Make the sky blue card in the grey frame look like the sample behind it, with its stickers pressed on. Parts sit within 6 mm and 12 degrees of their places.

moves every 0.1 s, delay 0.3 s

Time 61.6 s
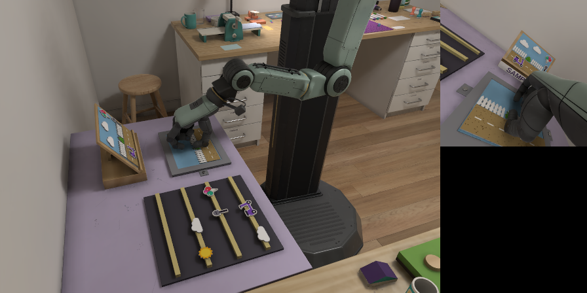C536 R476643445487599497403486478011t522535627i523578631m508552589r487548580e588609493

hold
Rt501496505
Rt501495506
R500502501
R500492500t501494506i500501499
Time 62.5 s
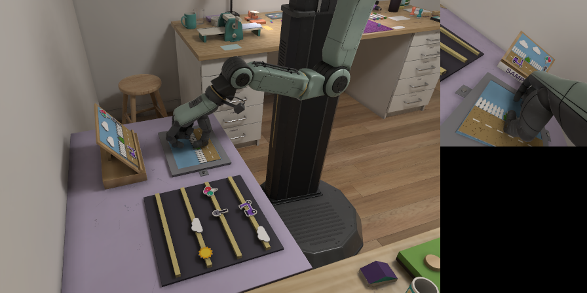C536 R475641445487599497403487478015t523532632i523579630m508552589r487548580e587609493

R516499449501498497500t500502497
R517499448500497497500
R517500449500497497500t500500499
R517500450500497497500
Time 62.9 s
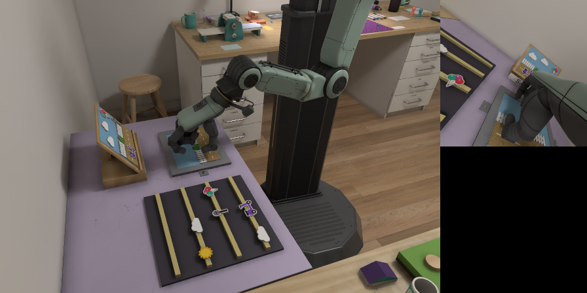C536 R481637429490599498404490476025t522525630i522586630m508552589r487548580e584608488

R517499449501497496500
R517500448501498496500
R516501449500498497500
R517502450500497497500
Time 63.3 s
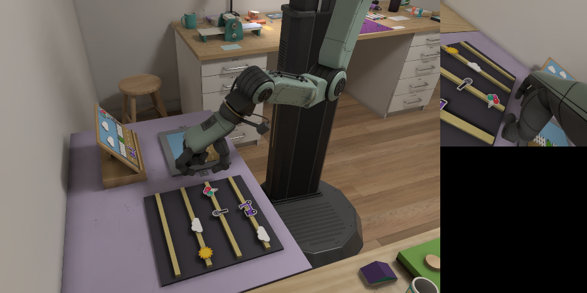C536 R490637406495600499404494472024t523526629i522586630m508552589r487548580e580606479

R514505461500498497500
R508510475500499498500
R503511488499499499500
R501509497
